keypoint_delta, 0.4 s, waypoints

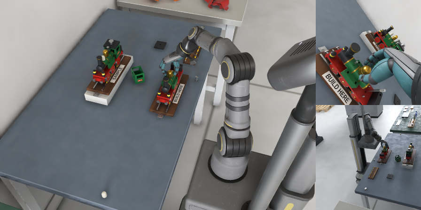R 45 925 1036, 1 100 0, -99 1 11, 28, tips 12 19 105, 20 59 105, 5 61 105. Base. Camera 1061, -1 74 68, 100 1 0

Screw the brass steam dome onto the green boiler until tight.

R501500501495501505503500494t501500500i500501500m501499500 B500500500
